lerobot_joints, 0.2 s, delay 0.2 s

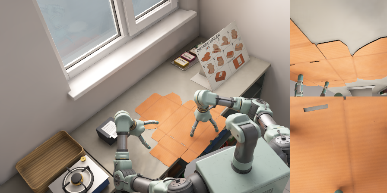R joints 64 25 -63 99 119 -136 -51, 500 -117 23, 0 0 -100, -97 23 0, 142, tips 0 -82 147, 70 41 147, -71 41 147. L joints 49 30 -24 91 115 -129 -57, 565 193 66, 13 -47 -87, 76 61 -21, 142, tips 0 82 147, 71 -41 147, -71 -41 147. Torso joints 263. Base. Camera -380 391 1291, 70 -17 -70, -35 -93 -13
{"right_j1.pos": 64.2, "right_j2.pos": 25.4, "right_j3.pos": -63.4, "right_j4.pos": 98.5, "right_j5.pos": 118.8, "right_j6.pos": -135.8, "right_j7.pos": -51.4, "right_grip.pos": 100, "right_thumb_x.pos": 0.0, "right_thumb_y.pos": -82.2, "right_thumb_z.pos": 146.8, "right_index_x.pos": 70.5, "right_index_y.pos": 40.6, "right_index_z.pos": 147.0, "right_middle_x.pos": -70.9, "right_middle_y.pos": 41.3, "right_middle_z.pos": 146.5, "left_j1.pos": 48.9, "left_j2.pos": 29.8, "left_j3.pos": -23.9, "left_j4.pos": 90.6, "left_j5.pos": 115.1, "left_j6.pos": -129.1, "left_j7.pos": -57.4, "left_grip.pos": 100, "left_thumb_x.pos": 0.0, "left_thumb_y.pos": 81.6, "left_thumb_z.pos": 147.0, "left_index_x.pos": 70.6, "left_index_y.pos": -40.6, "left_index_z.pos": 147.0, "left_middle_x.pos": -70.6, "left_middle_y.pos": -41.0, "left_middle_z.pos": 146.9, "t1.pos": 262.7, "forward.pos": 0.0, "left.pos": 0.0, "turn_left.pos": 0.0}

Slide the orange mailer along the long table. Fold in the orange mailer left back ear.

{"right_j1.pos": 56.5, "right_j2.pos": 28.5, "right_j3.pos": -56.6, "right_j4.pos": 109.4, "right_j5.pos": 105.9, "right_j6.pos": -131.2, "right_j7.pos": -54.1, "right_grip.pos": 100, "right_thumb_x.pos": 0.0, "right_thumb_y.pos": -81.5, "right_thumb_z.pos": 146.8, "right_index_x.pos": 70.3, "right_index_y.pos": 40.7, "right_index_z.pos": 147.2, "right_middle_x.pos": -70.5, "right_middle_y.pos": 41.3, "right_middle_z.pos": 146.4, "left_j1.pos": 50.7, "left_j2.pos": 27.7, "left_j3.pos": -17.0, "left_j4.pos": 77.6, "left_j5.pos": 118.9, "left_j6.pos": -130.7, "left_j7.pos": -79.2, "left_grip.pos": 100, "left_thumb_x.pos": 0.0, "left_thumb_y.pos": 81.5, "left_thumb_z.pos": 147.0, "left_index_x.pos": 70.6, "left_index_y.pos": -40.8, "left_index_z.pos": 147.0, "left_middle_x.pos": -70.2, "left_middle_y.pos": -40.8, "left_middle_z.pos": 147.3, "t1.pos": 262.7, "forward.pos": -0.1, "left.pos": -0.1, "turn_left.pos": 0.0}
